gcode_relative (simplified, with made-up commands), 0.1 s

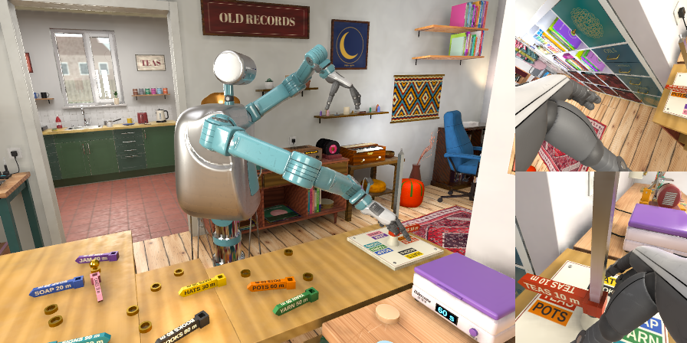R 643 -175 63, 50 29 -82, 49 -87 -1, 72, tips 15 -12 123, 15 106 123, 7 44 74. L 485 69 482, 0 0 -100, -100 0 0, 96, tips 15 12 123, 21 -106 124, 4 -106 125. Base. Camera 295 -1192 559, -12 96 -26, 99 12 -3

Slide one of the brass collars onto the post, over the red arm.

T1 G91 G1 X0.0 Y0.0 Z0.0 A0.0 B0.0 C0.0 S67.0
T1 M100 (thumb) 0.1 7.8 1.5
T1 M100 (index) 0.3 -2.5 1.1
